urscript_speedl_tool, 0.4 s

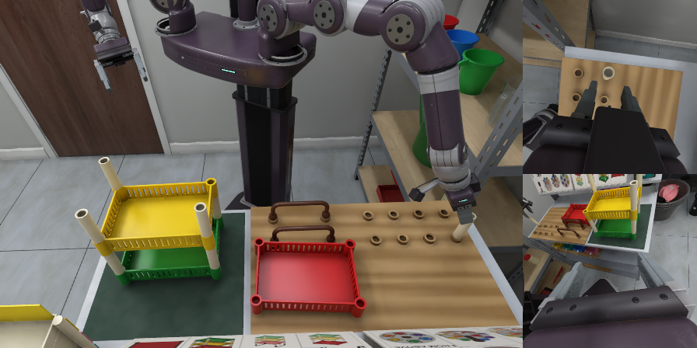R -404 478 865, 39 59 -71, -91 9 -41, 94. L 486 665 520, 48 88 -2, -4 0 -100, 46. Base. Camera 803, -2 71 71, 100 3 0

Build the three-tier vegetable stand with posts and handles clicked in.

speedl(in_tool([0.000, 0.000, 0.000, 0.00, 0.00, 0.00]), a=5) # right
rq_move(0) # right
speedl(in_tool([0.032, -0.013, 0.030, 0.02, 0.00, -0.04]), a=5) # left
rq_move(132) # left
set_base([0.000, 0.000, 0.000])
